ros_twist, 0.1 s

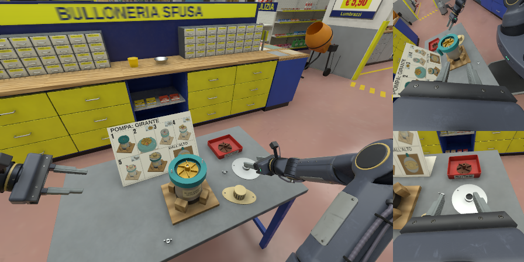R 541 -428 132, 79 20 -57, 24 -97 -1, 70. L 423 209 349, 9 -86 -51, -91 15 -40, 40. Camera 56 -23 739, 78 -20 -60, -26 -97 0

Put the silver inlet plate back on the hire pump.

right_twist: {linear: {x: 0.010, y: -0.100, z: -0.169}, angular: {x: 0.00, y: 0.00, z: 0.05}}
right_gripper: {position: 0.070}
left_twist: {linear: {x: 0.000, y: 0.000, z: 0.000}, angular: {x: 0.00, y: 0.00, z: 0.00}}
left_gripper: {position: 0.040}
